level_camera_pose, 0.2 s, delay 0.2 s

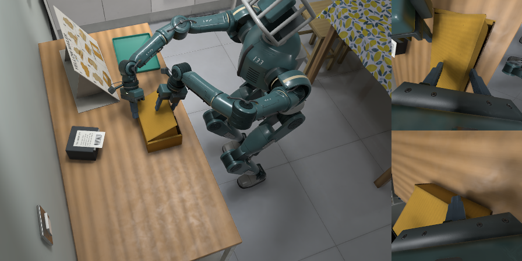R -184 1252 897, 13 83 -54, -67 48 57, 0. L -55 1190 899, -30 95 -11, 89 32 32, 63. Base. Camera 2120, 5 83 55, 100 -6 0
R454813474513583446433548557000 L486798475470595489589532532063 B500500500

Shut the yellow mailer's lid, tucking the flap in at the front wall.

L486800474474596491591528531062
